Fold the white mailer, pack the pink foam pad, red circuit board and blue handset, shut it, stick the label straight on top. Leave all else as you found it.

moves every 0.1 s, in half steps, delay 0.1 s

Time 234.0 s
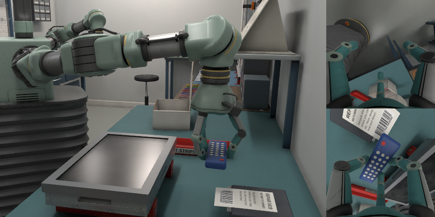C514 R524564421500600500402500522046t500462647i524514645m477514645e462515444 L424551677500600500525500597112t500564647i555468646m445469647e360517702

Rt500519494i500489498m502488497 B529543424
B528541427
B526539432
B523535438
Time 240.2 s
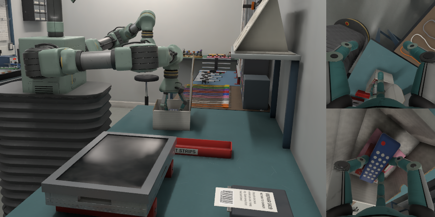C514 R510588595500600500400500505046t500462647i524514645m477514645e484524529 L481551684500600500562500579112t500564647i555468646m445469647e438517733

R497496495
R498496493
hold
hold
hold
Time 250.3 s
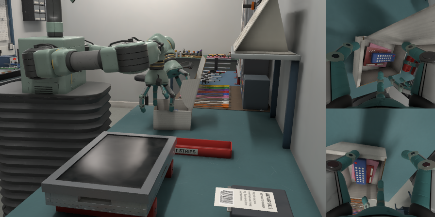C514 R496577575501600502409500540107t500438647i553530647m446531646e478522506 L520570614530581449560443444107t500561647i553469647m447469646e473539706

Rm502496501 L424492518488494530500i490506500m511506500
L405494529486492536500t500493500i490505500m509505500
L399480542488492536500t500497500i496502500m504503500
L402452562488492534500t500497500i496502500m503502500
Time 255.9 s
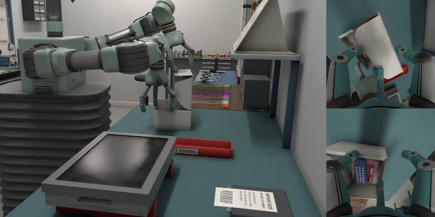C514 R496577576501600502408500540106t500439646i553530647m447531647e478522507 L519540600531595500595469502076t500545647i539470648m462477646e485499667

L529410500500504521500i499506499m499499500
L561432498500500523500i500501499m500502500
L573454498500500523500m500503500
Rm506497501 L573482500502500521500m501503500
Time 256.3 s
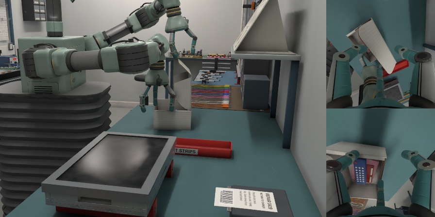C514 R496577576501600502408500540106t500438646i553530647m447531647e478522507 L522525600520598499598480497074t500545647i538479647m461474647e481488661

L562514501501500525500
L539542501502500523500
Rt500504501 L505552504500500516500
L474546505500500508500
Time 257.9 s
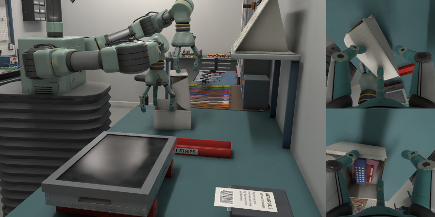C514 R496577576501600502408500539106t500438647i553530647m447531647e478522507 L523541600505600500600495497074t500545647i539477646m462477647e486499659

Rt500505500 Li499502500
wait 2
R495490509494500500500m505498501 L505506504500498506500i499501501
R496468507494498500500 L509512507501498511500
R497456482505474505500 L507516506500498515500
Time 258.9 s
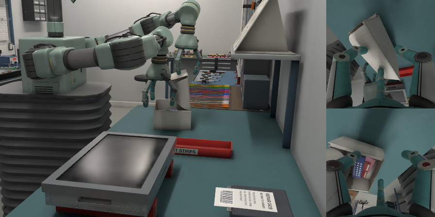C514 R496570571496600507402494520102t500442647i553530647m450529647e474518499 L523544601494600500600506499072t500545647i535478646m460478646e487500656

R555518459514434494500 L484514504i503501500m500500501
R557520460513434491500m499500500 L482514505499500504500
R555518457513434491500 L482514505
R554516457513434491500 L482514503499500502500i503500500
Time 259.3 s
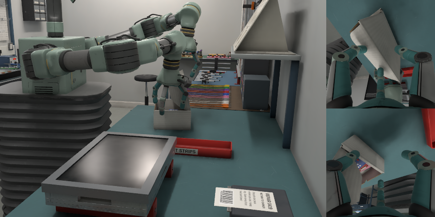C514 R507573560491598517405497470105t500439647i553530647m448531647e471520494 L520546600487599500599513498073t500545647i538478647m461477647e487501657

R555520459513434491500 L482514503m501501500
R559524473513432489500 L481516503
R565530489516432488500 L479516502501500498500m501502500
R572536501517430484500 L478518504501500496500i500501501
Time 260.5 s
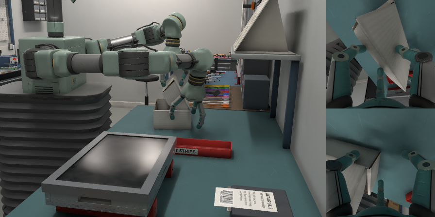C514 R526585566487596526460519410106t500439647i553530647m447531647e478526506 L508557601496600500600504498076t500546647i540477647m461476647e488511667

L470546502500500463500t500494499
L470546502500500456500e503532511
L475546501500500456500t500498500i498502500m502503500
L479546502499500458500t500499500i501501500m500502500
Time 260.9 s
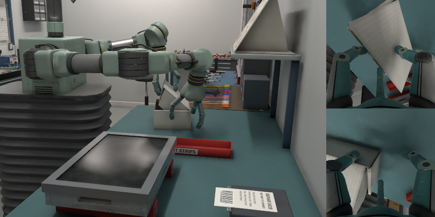C514 R526585565487596526460519410106t500439647i553530647m447531647e478526506 L503566601519598500598481498069t500544646i535478646m464478646e489516671

L483542501500500463500t500500501
L489528501498500477500i502501500m499501500
L496514501i502500500
Lt500499500m498501500
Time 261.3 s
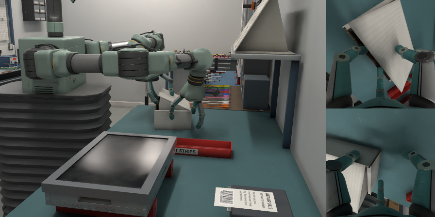C514 R526585565487596526460519410106t500439647i553530647m447531647e478526506 L500573601542591499591458498071t500546647i535478647m464477647e489519670

R498498501 Li502501500
Li502501500
hold
Lt500497500i500502500m500503500
R497500503 Li498503500m501503500
Lt500496499m502503499
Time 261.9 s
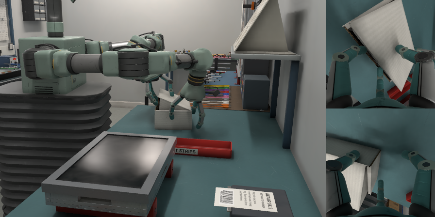C514 R526585565487596526460519411106t500439647i553530647m447531647e478526506 L500573601542591499591458498073t500547647i537477646m463477646e489519670

Rt500499500
Lm501503500
Lt500498500i500502500m500502500
Lm499502500
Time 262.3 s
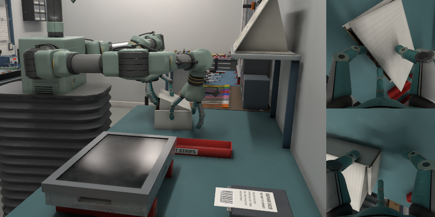C514 R526585566487596526460519411106t500438647i553530647m447531647e478526506 L500573601542591499591458498072t500546646i537477647m464477646e489519670

Lt500499500i501501500
Lm498501500
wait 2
Rt500509500i492496500m507496500 L498498501501500504500t500499500i502501500
Rt500513500i489494500m510494500 L494496500502500509500t500502500i504499500m496500500
Ri489494500m510494500 L494494500t500504500i507498500m493498500
R499494498t500508500i490494500m510494500 L491494502500500508500t500504500i507498500
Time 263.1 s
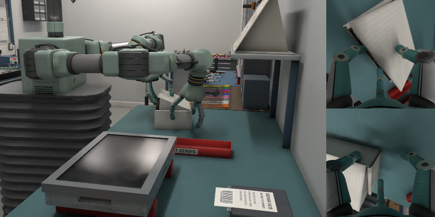C514 R526585566487596526460519411094t500444647i547527647m452527647e478526506 L500573601540592499592460498075t500547647i538477647m462476646e489519670

R513480483t500505500i490494500m510494500 L485494502500498529500t500503500m494499501
R526458468t500505500i490494500m510494500 L479494500501498554500i502499500
R522418452499498502500t500509500i490494500m511494500 L481502501502500569500m499500500
R505388437t500512500i490494500m511494500 L489512501500500566500
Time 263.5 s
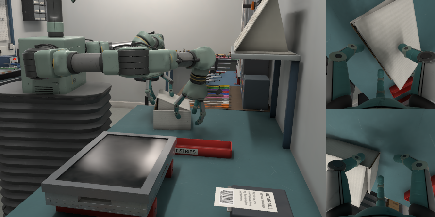C514 R528583564487596526460519411073t500451647i536521647m463521647e478524507 L498573601528596500596472498087t500553646i544475647m456474647e489521671

R487390413499506496500t500512500i490494500m511494500 L494520500501500548500t500497500
R472418391501520490500t500512500i496497500m505497500 L496520499501500527500
R463460371500534484500t500509500 Lt500497500
R457490363502544480500t500506498i491495497m509495497 L494502498499502502500t500497501
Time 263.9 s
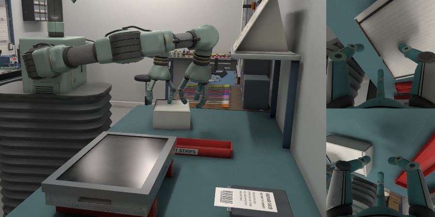C514 R529563548490596526456520412043t500467647i524514647m476514647e472513498 L495575601490599500599510499087t500553646i544475647m456475646e490525670

R458504362502548478500t500503500i498499500m502499500 L497472495500504500500
R458502366502548478500t500506498i494497497m507496497 L498442499
R458496368500546479500t500513496i487493494m514492493 L492434550501486498500t500499500
R457494370500546479500t500501500i499500500m501500500 L482452611501464496500t500501500
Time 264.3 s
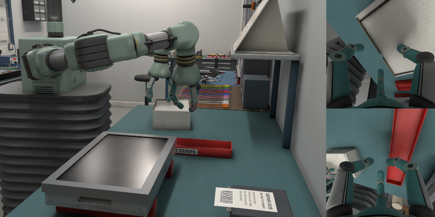C514 R522563521512595528436529429032t500474646i520511645m480511646e452516473 L495571600490599500599510497085t500550647i544475647m456475646e490522669

R459492372500546479500t500496502i506503503m493504503 L477468651502452494500e453500639
R458494374500544479500t500494503i509505504 L477472656502452494500e443506638
R459496370502544480500 L478472647503454497500e434500627
R461498365502546480500 L479470642503454497500
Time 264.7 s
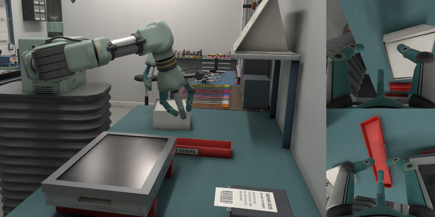C514 R516562499531593522423538448029t500476646i519511645m482511645e431521459 L492564620493600499598507519086t500551647i544475647m456475646e482520692

R460500366502546480500 L477470641505454497500
R460496368500546479500 L477468643504454495500
R459496370500546479500 L478470645504454495500
R461494371500546477500 L478470645504454495500
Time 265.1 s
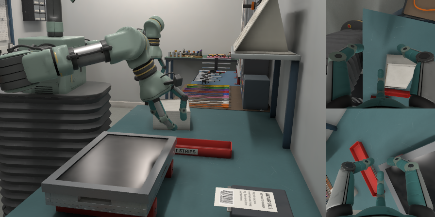C514 R509562469550586510417551476034t500475647i522512646m478513646e411526452 L487558651496600499586504552086t500551647i544475647m456475646e465518715

R461496371500546477500 L478470647503450497500
R462496369500546479500 L477470641503450497500
R462498369500546479500 L484480593
R462496369500546477500 L494492536502492499500
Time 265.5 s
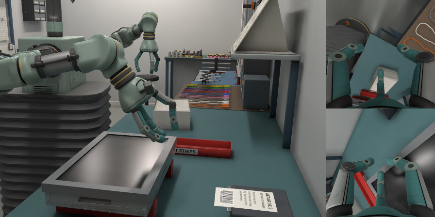C514 R502561443562578493422563502034t500475647i522512646m478513646e396530451 L483552679500600499565501576086t500551647i544475647m456475646e442518731

R464498369500546477500 L502498501
R466498376502544480500 L504498495502504501500
R475498418499528487500
R485496465500514494500
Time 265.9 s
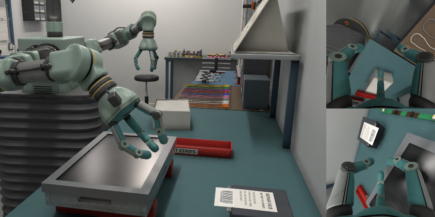C514 R496561418568569474436573524034t500475647i522512646m478513646e388531451 L483552683500600500562500578086t500551647i544475647m456475646e439518732

hold
hold
hold
R499496502
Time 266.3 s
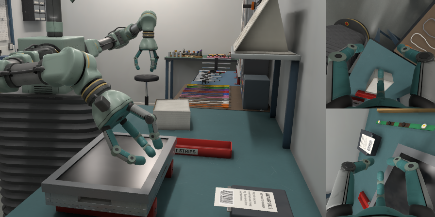C514 R494561413568567470439574528034t500475647i522512646m478513646e387531451 L483551683500600500562500578086t500551647i544475647m456475646e439518732

R499496502 B500499501
B497492508
B493478520
B488463534
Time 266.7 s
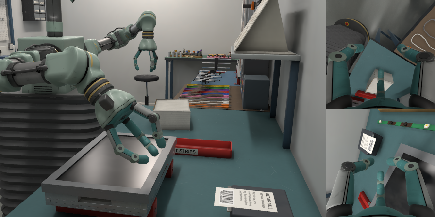C514 R497560414568567470438574526034t500475647i522512646m478513646e388531450 L481552683499600500561501579086t500551647i544475647m456475646e438518732

B485452543
L494492486 B484448547
B485449546
B487456541
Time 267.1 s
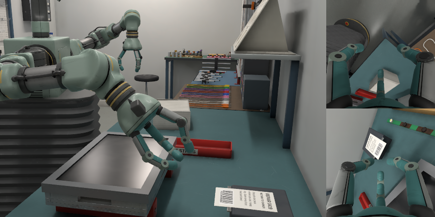C514 R511561407572567480436574519034t500475647i522512646m478513646e399531432 L461551672500600500550500586086t500551647i544475647m456475646e415518718

B490468530
B495484516
hold
hold
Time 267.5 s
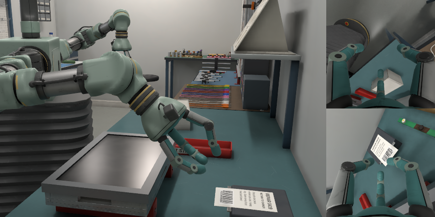C514 R522561406573567486434574514034t500475647i522512646m478513646e410531420 L451551666500600500543500590086t500551647i544475647m456475646e398518706

hold
hold
hold
hold
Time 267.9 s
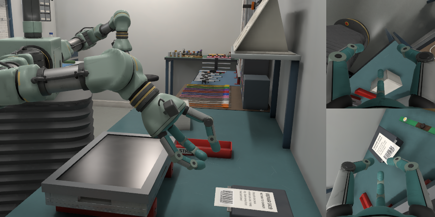C514 R522561407573567485434574514034t500475647i522512646m478513646e409531420 L452552668500600500544500590086t500551647i544475647m456475646e398518706

hold
hold
hold
R498496501
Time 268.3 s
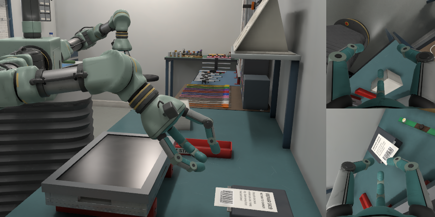C514 R522561407573567485435574514034t500475647i522512646m478513646e409531420 L452552667500600500544500590086t500551647i544475647m456475646e398518706

hold
hold
R503540490500498500500
R507578481
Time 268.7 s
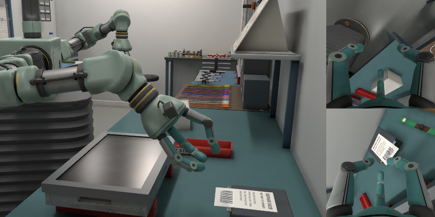C514 R522561406573567485435574514034t500475647i522512646m478513646e409531420 L451552667500600500544500590086t500551647i544475647m456475646e398518706

R509594484
R508576492
R516550496
R526528497
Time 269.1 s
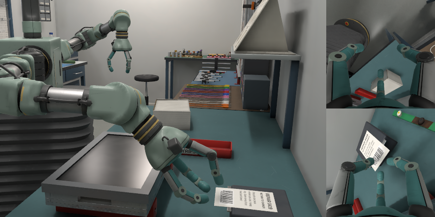C514 R524578404573567486434574513034t500475647i522512646m478513646e411532420 L452552667500600500544500590086t500551647i544475647m456475646e398518706

R535510495
R533502495
R521496498
hold
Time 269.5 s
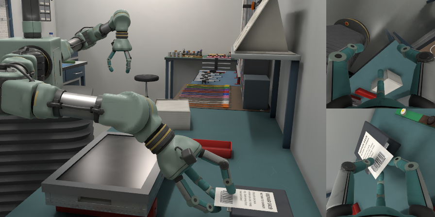C514 R531580403573567486434574513034t500475647i522512646m478513646e417532422 L452552667500600500544500590086t500551647i544475647m456475646e398518706

hold
hold
hold
hold
hold
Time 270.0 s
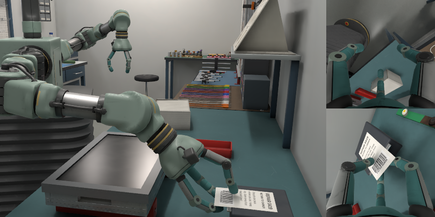C514 R531580403573567486434574513034t500475647i522512646m478513646e419532422 L452552667500600500544500590086t500551647i544475647m456475646e398518706

hold
Rt500505500i496498500m504498500
R498494501
Rt500505500i496498500m504497500
Rt500505500i496498500m504497500
Rt500505500i496498500m504497500
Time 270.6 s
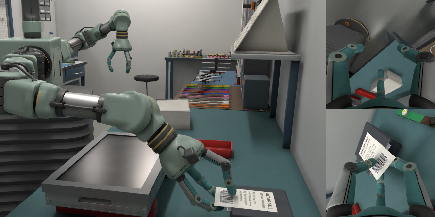C514 R531580403573567486434574513026t500479647i518511646m482511647e419532422 L452552667500600500544500590086t500551647i544475647m456475646e398518706

Rt500505500i496498500m504498500
Rt500505500i496498500m505498500
Rt500505500i496498500m505498500
Ri496497500m505497500
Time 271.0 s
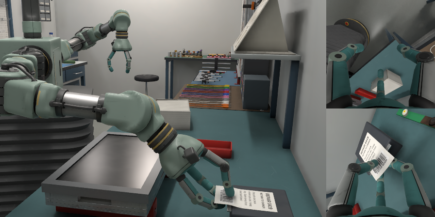C514 R531580403573567486434574513015t500486647i514508647m486508647e419532422 L452552667500600500544500590086t500551647i544475647m456475646e398518706

Rt500500499i500499500m505497500
Rm505497500
Rm505497499
Rt500501499i499499499m502499499
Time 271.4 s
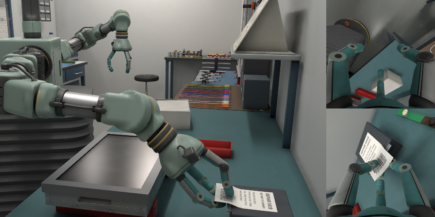C514 R531580403573567486434574513010t500486647i513507647m491505647e419532422 L451552667500600500544500590086t500551647i544475647m456475646e398518706

Rt500505498i494497497m504497497
Rt500506498i493497497m504497497
R498496499
R498494499m504497497
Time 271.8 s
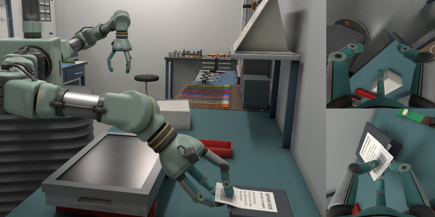C514 R531580403573567486434574513004t500487646i509505645m494504646e419532422 L452552667500600500544500590086t500551647i544475647m456475646e398518706

Ri498499499
hold
R496496501
R496494501
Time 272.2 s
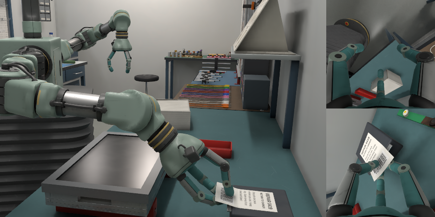C514 R531579403573567486434574513003t500487646i508505644m494503646e419532422 L452552667500600500544500590086t500551647i544475647m456475646e398518706

Rm504498498
hold
R496494501
hold
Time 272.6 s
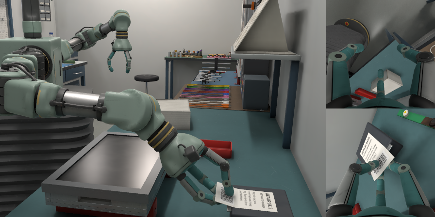C514 R531579403573567486434574513003t500488646i508505644m494503646e419532422 L452552667500600500544500590086t500551647i544475647m456475646e398518706

R498492501
Ri498499499
hold
hold
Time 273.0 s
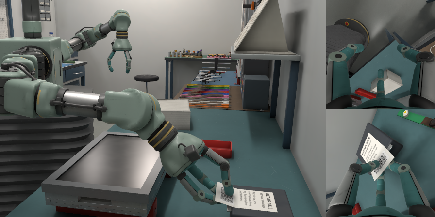C514 R531579403573567486434574513002t500488646i508505644m494504646e419532422 L452552667500600500544500590086t500551647i544475647m456475646e398518706

R498486499
R502478501
R504468499
R508460500
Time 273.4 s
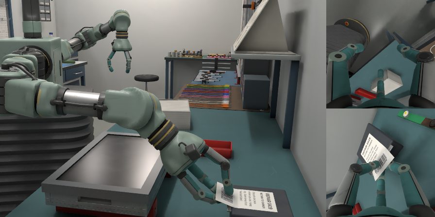C514 R532578403572567486434574513003t500490645i507506645m494507647e419532422 L452552667500600500544500590086t500551647i544475647m456475646e398518706

R510450501m506491496
R512444501i500498500
R514438502m506485494
R517444499t500501500i499499500m505492496
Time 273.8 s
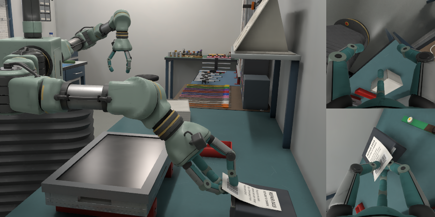C514 R534571402573567486434574513002t500491645i507505644m495509647e421531423 L452552667500600500544500590086t500551647i544475647m456475646e398518706

R524446496500500500500i497499499
R529444493t500502499
R522438496
R511432499501500504500t500503499
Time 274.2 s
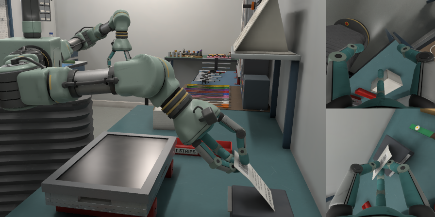C514 R539561401573567486434574513001t500490645i508504645m495504646e427529425 L451552667500600500544500590086t500551647i544475647m456475646e398518706

R482440505502500515500
R456454510504500524500
R442462513505500528500
R445464512507500529500
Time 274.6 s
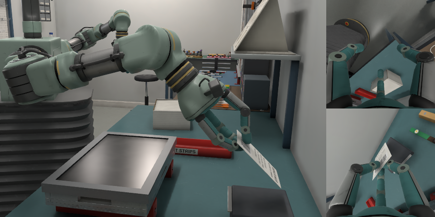C514 R537550401567573487429569514001t500491646i508504645m495504646e431526426 L452552667500600500544500590086t500551647i544475647m456475646e398518706

R464474509505500520500
hold
R495496503
R498498501499500502500
